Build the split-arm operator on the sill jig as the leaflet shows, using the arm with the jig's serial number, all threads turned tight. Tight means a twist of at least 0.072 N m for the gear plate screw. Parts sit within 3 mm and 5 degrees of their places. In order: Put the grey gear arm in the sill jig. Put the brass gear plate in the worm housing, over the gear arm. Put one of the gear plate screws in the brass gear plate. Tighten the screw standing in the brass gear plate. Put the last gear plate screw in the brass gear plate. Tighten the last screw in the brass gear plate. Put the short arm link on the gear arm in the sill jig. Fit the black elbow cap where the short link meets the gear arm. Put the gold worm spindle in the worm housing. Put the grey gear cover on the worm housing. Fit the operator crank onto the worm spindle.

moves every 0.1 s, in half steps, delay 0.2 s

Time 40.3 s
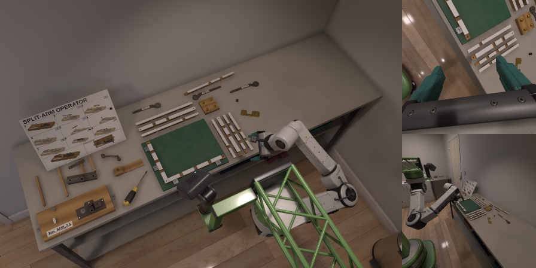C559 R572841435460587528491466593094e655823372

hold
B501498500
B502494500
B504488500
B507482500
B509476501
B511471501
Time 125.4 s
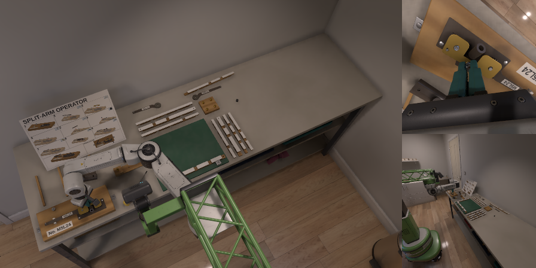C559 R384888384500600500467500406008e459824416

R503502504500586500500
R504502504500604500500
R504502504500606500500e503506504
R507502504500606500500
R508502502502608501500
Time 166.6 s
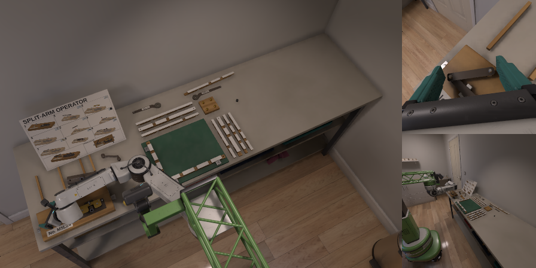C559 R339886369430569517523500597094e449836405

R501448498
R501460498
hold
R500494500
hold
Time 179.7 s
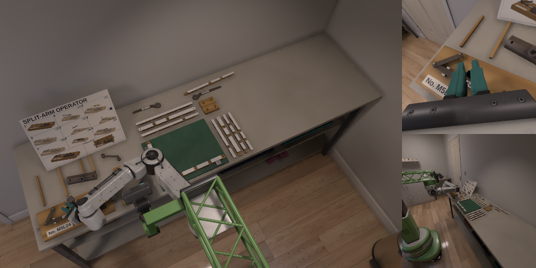C559 R358877372424555536543500590013e457840413

R440516450501484503500
R454516462501486503500
R477510479500492500500
hold
R500500500
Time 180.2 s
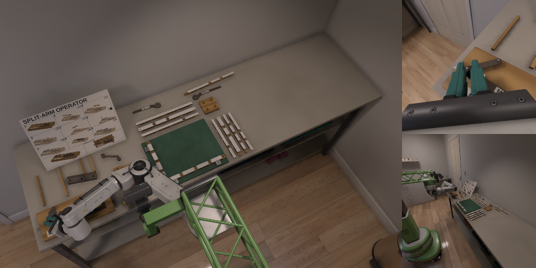C559 R344880359421554527532499595013e448842403

hold
R497500501
R482500504
R467504508
R469510509
R479514505
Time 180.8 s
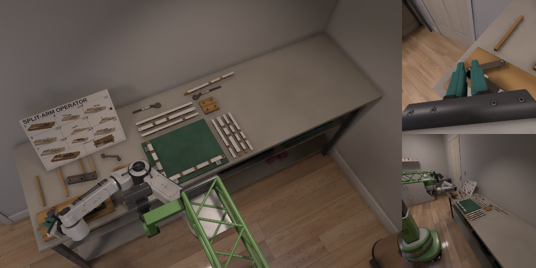C559 R341881360421555527532499595013e447842402

R490514502
R496516500
R500514500
R500512500
R501512498
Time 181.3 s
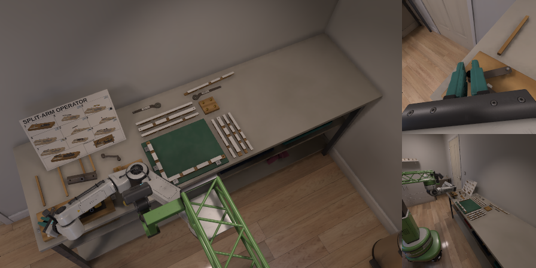C559 R337884361420554527532500595013e446844400

R501512498498500499500
hold
hold
R503508499
R503504499
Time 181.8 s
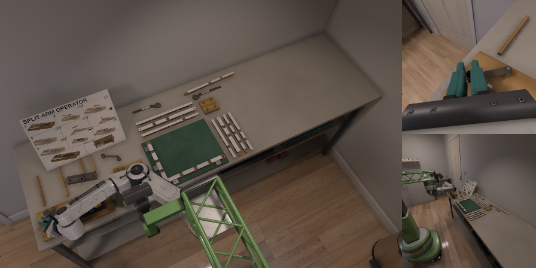C559 R337884361420554527532500595013e446845400

hold
R503504499
hold
R502504501
hold
R500504500
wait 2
R498504499
R499504497
R501504498
hold
R503504499
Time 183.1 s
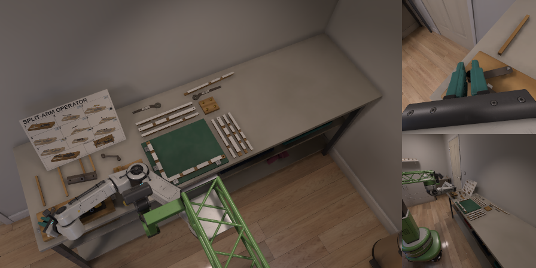C559 R337884361420554527532500595013e446845400

hold
R503508499
R503512499
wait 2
R503508499e497494501
R504504497
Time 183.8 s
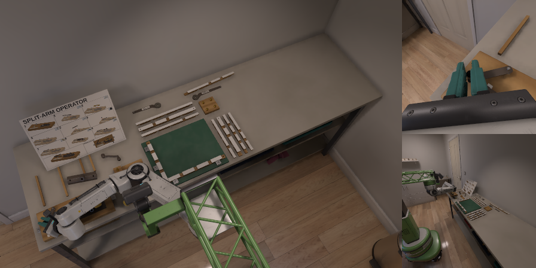C559 R337884361420553527532500595013e446845400

R504504500
hold
R501502503
R498498504
hold
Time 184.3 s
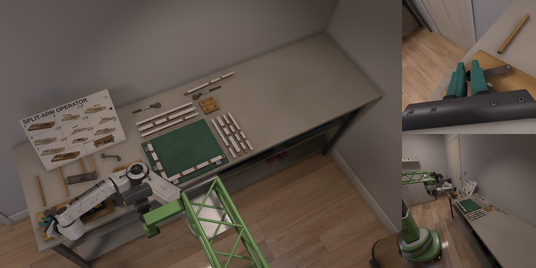C559 R337885361420554526532500595013e446844401

R497498501
R496500500
R496500498
hold
R499498497
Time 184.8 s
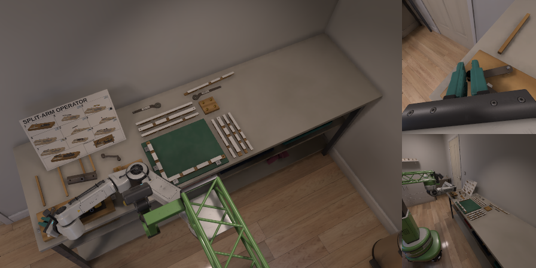C559 R337885361421555527532500595013e446844400

R500498496
hold
R503500499
hold
R502504501
R499508502
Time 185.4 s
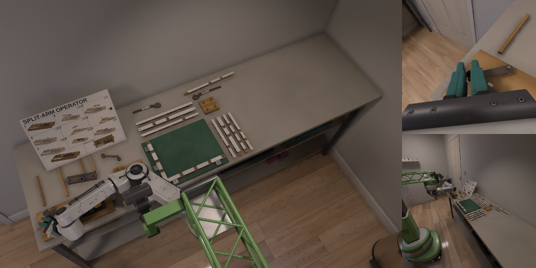C559 R337885361420554527532500595013e446844400

hold
hold
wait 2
R500506500
R500510500
R500516500
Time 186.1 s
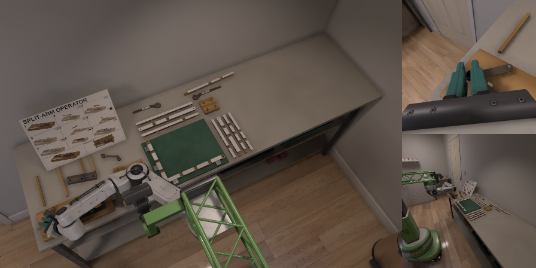C559 R337886361420554527532500595013e446845400

R500520500
R500524500
R499528502
hold
hold
